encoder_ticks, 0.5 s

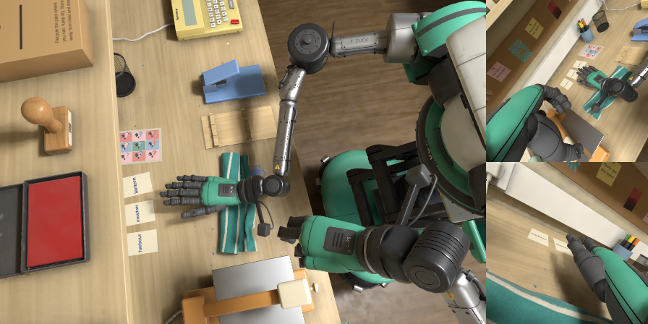R joints 97 18 -103 88 9 -74 112, 691 9 751, 52 6 -85, 83 -24 50, 30, tips 56 103 74, 26 143 97, 5 154 102, -17 145 97, -40 123 85. L joints 137 63 -81 118 98 -83 34, 480 160 1046, 0 0 -100, -91 42 0, 60, tips 15 -9 124, 24 -84 125, 6 -84 125, -10 -41 66, -21 -39 59. Torso joints 118. Base. Camera 613 224 1651, -5 -34 -94, -99 15 0
3153,2250,878,3047,2155,1211,3322,30,56,103,74,26,143,97,5,154,102,-17,145,97,-40,123,85,3606,2767,1123,3393,3169,1109,2438,60,15,-9,124,24,-84,125,6,-84,125,-10,-41,66,-21,-39,59,118,0,0,2048

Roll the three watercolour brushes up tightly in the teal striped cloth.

3128,2241,857,3037,2126,1210,3353,30,56,104,74,26,143,97,5,154,102,-18,145,97,-40,123,85,3604,2768,1122,3394,3168,1110,2438,60,15,-9,124,24,-85,125,6,-84,125,-10,-41,66,-21,-39,59,119,0,0,2048
